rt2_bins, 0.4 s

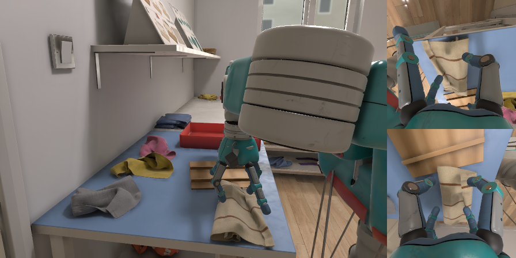R 378 -67 100, 6 0 -100, -67 75 -4, 78, tips 0 -46 123, 46 0 123, 0 46 123, -46 0 123. L 381 115 99, -1 -1 -100, 81 58 -1, 56, tips 0 35 123, 89 0 114, 0 -35 123, -95 0 109. Base. Camera 405 646 371, 12 -96 -24, -99 -13 0

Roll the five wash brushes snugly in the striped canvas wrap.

0 140 128 128 130 137 128 77 128 124 128 131 128 128 128 131 128 125 128 128 141 125 128 131 128 148 135 128 128 128 128 128 128 128 128 128 128 128 128 128 128 128
